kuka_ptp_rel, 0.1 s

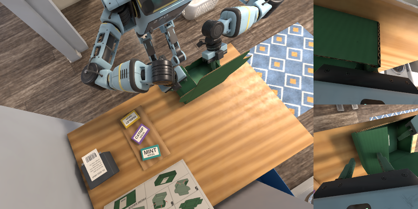R joints 114 47 -64 106 -78 92 -121, 500 -176 960, -1 37 -93, -1 93 37, 65. L joints 115 25 -85 122 -129 98 -87, 502 62 878, 55 1 -83, -2 100 0, 9. Torso joints 334. Base. Camera 704 -348 1581, -26 6 -96, 49 87 -8

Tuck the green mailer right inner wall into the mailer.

R: PTP_REL {A1 -0.64, A2 -0.02, A3 -0.26, A4 0.22, A5 -0.62, A6 -0.53, A7 -0.03}
R: GRIP(80.4)
L: PTP_REL {A1 0.03, A2 -0.04, A3 -0.05, A4 -0.05, A5 0.05, A6 0.08, A7 -0.04}
L: GRIP(0.0)
